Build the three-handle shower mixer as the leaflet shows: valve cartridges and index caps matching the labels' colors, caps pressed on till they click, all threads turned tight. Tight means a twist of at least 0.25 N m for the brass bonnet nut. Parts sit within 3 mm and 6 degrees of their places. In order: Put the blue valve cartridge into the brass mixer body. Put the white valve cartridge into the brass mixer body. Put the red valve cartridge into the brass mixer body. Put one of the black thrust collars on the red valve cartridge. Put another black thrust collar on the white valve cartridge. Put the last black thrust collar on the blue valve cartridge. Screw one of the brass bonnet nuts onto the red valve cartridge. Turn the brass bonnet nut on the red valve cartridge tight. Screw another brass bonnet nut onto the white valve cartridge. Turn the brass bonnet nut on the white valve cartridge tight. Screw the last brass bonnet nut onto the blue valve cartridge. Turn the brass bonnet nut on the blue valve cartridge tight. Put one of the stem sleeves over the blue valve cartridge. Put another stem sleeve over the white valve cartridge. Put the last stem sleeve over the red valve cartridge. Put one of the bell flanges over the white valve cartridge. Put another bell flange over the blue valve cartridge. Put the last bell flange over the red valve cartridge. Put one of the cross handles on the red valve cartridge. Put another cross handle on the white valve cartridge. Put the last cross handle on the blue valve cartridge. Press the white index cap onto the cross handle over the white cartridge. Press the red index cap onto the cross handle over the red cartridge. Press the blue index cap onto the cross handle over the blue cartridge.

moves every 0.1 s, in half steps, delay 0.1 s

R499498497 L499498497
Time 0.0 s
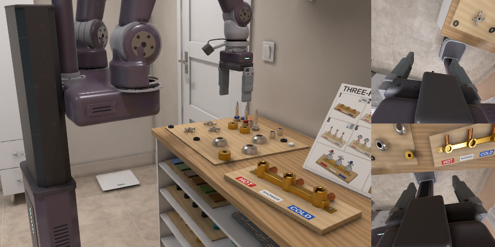C516 R534560517499600499551500414094e497447497 L452562647500600501551500414094e435454603

B500500498
B500501491
B500501482
B499502473
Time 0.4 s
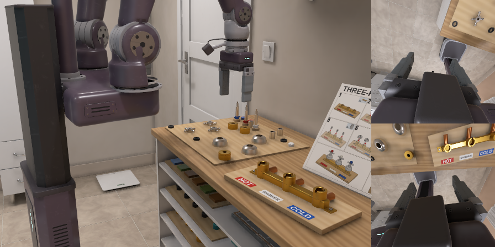C516 R534560516499600499551500414094e497447497 L453562647500600500550500413094e436454603

B499502465
B499503457
B500504449
B499504442
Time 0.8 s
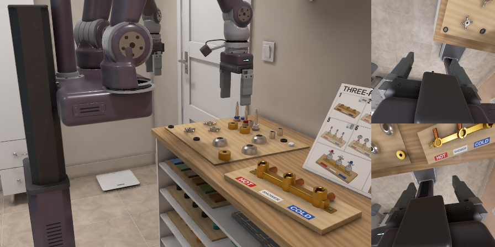C516 R532560504499600499540500408094e494447491 L468562644500600500539500408094e444454603

B499504436
B499505430
B499505426
B499505422
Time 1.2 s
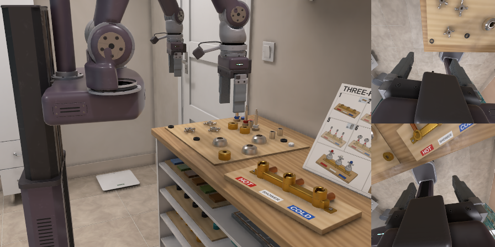C516 R527560486499600500521500402094e487447481 L492562636500600500521500402094e459454600

B499506419
B499506417
B499506417
B499506417
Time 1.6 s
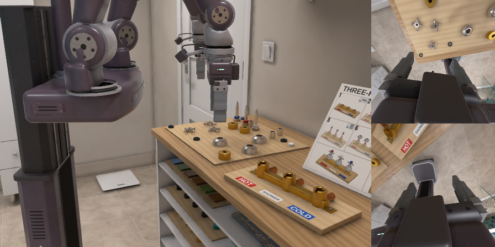C516 R516560466499600500497500400094e476447470 L517562620500600500497500400094e477454593

B499505418
B499505421
B499505425
B499505428
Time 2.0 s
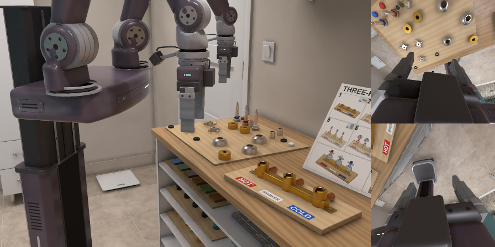C516 R500560449499600500473500404094e463447463 L538562598500600500473500404094e493454582

B499505433
B499504439
B499504447
B499503454
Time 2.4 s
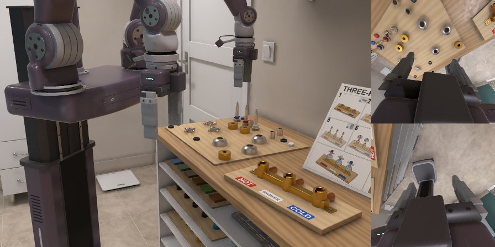C516 R485560438499600500455500411094e450447459 L551562577500600500455500411094e504454569

B499503461
B500502469
B500501478
B500501488
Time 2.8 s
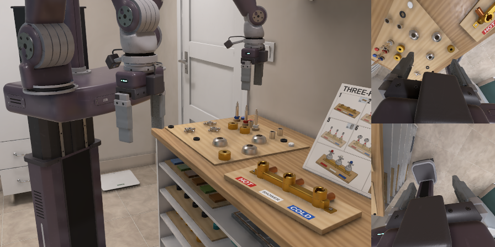C516 R475560434499600500446500416094e442447458 L556562565500600500446500416094e509454561

B500501493
B500504485
B501508469
B502512453
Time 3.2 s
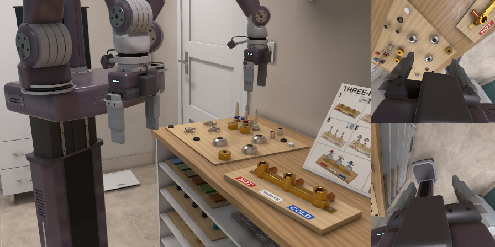C516 R472560432499600501442500418094e440447458 L558562560501600500442500419094e511454559

B503514442
B504515437
B504515440
B503513450
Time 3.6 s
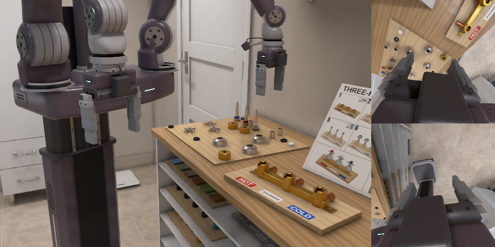C516 R460560431499600501429500429094e434447461 L567562541500600500429500430094e519454549

B501508465
B500504484
hold
hold
